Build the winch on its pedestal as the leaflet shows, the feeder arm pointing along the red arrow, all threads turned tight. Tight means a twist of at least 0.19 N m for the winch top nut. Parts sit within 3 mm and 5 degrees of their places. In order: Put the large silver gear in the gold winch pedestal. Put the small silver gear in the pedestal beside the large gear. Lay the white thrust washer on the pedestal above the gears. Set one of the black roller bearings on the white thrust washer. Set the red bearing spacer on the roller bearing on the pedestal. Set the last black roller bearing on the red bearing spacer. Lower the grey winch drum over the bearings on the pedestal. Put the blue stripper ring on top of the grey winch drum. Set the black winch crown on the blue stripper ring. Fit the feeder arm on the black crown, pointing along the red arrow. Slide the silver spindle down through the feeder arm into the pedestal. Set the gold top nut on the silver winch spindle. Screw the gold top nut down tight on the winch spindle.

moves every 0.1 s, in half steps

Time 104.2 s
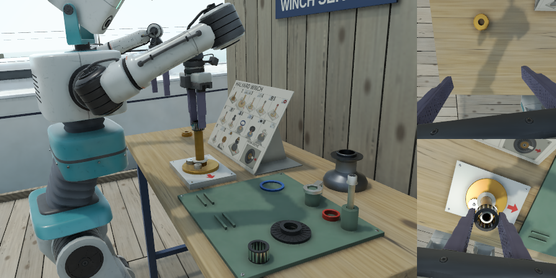C516 R487572516500600500554500416042e507496444 L441559623500600500552500415128e370515618

R500546500
R500564500e506522510
R500580500e509528514
R500582500e510534515
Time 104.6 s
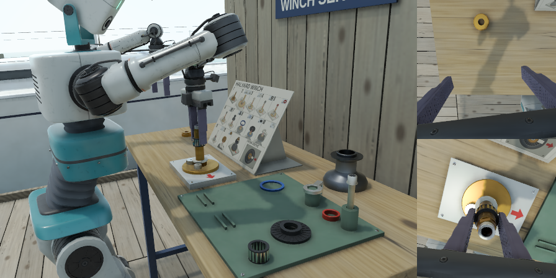C516 R486587516500600500554500416042e509502446 L441558623500600500552500415128e370515618

R502574499e509532514
R502554499e506526510
R500532500
R500514500
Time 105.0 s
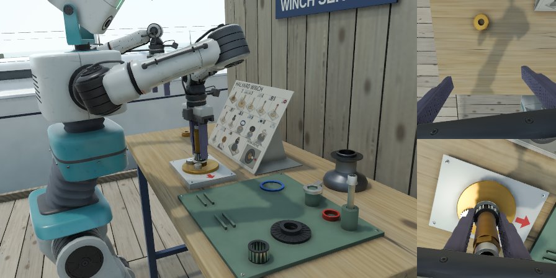C516 R487598516500600500554500416042e510507449 L442558623500600500552500415128e370515618

hold
hold
R500502500500500500512
hold
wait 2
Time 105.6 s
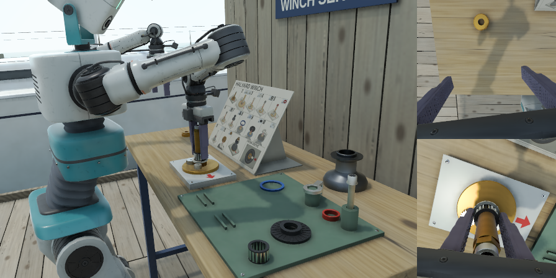C516 R487598516500600500554500416054e510507449 L441559623500600500552500415128e370515618

hold
hold
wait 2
R500486500500500500506
R500468500
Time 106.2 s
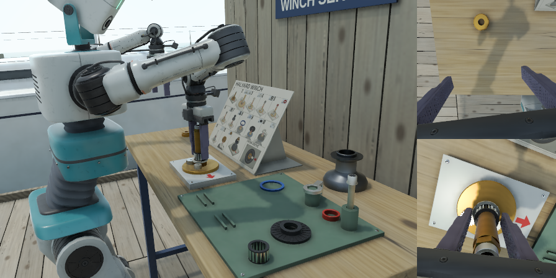C516 R487597516500600500554500416054e510507448 L442559623500600500552500415128e370515618

R500444500
R500424500
R500404500
R500394500e481450488
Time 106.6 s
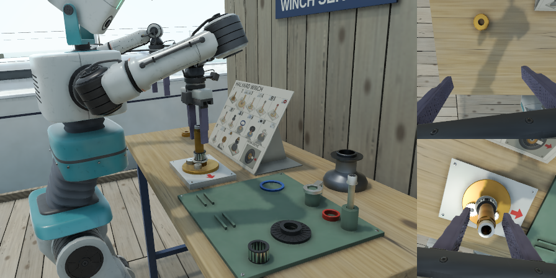C516 R487581516500600501554500416060e509500445 L442559623500600500552500415128e370515618

R501398502
R507412500497504499500
R531444490497514499500
R556474476499524498500
